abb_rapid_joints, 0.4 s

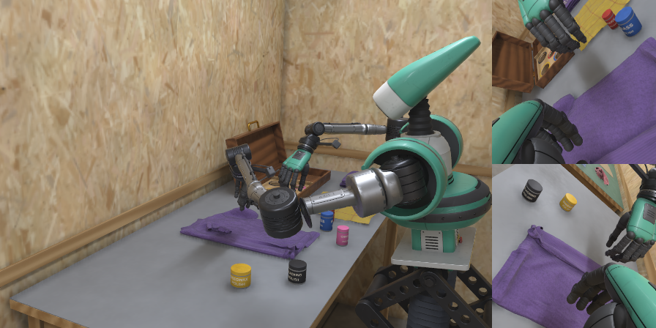R joints 91 67 -83 113 107 -60 -39, 462 -164 141, 6 -2 -100, 20 98 -1, 37, tips 15 21 124, 21 73 125, 4 73 125, -12 74 122, -27 75 109. L joints 78 35 -65 89 88 -67 -43, 557 40 129, 19 1 -98, -6 100 0, 18, tips 15 -31 123, 21 -64 125, 4 -65 125, -12 -67 122, -27 -69 109. Torso joints 225. Base. Camera -141 1411 690, 44 -86 -26, -89 -46 2
T_ROB_R: MoveAbsJ [91.3,66.9,-82.6,112.7,106.7,-60.0,-39.3], vmax, fine, tool0;
T_ROB_R: g_MoveTo 36.8;
T_ROB_R: Set_thumb [14.7,20.8,124.2];
T_ROB_R: Set_index [21.3,72.6,125.2];
T_ROB_R: Set_middle [4.0,72.7,125.2];
T_ROB_R: Set_ring [-12.5,73.8,121.8];
T_ROB_R: Set_little [-27.4,75.5,109.5];
T_ROB_L: MoveAbsJ [77.6,34.8,-64.7,89.2,88.1,-67.2,-43.0], vmax, fine, tool0;
T_ROB_L: g_MoveTo 18.2;
T_ROB_L: Set_thumb [15.3,-31.2,123.2];
T_ROB_L: Set_index [20.6,-63.8,124.7];
T_ROB_L: Set_middle [4.4,-65.0,124.7];
T_ROB_L: Set_ring [-12.4,-67.1,121.6];
T_ROB_L: Set_little [-27.3,-69.1,108.9];
Set_torso [225.5];
Set_base [0.0,0.0,0.0];

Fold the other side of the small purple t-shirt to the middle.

T_ROB_R: MoveAbsJ [92.7,62.2,-83.6,99.9,109.6,-61.0,-50.5], vmax, fine, tool0;
T_ROB_R: g_MoveTo 37.1;
T_ROB_R: Set_thumb [14.8,20.8,124.2];
T_ROB_R: Set_middle [4.0,72.8,125.2];
T_ROB_R: Set_ring [-12.4,73.9,121.7];
T_ROB_R: Set_little [-27.3,75.9,109.4];
T_ROB_L: MoveAbsJ [76.1,40.8,-65.9,103.1,89.7,-68.0,-32.9], vmax, fine, tool0;
T_ROB_L: g_MoveTo 23.8;
T_ROB_L: Set_thumb [15.3,-27.9,124.2];
T_ROB_L: Set_index [20.5,-65.8,125.5];
T_ROB_L: Set_middle [4.1,-66.5,125.7];
T_ROB_L: Set_little [-27.0,-69.2,108.9];
Set_torso [224.1];
Set_base [0.1,0.1,0.0];
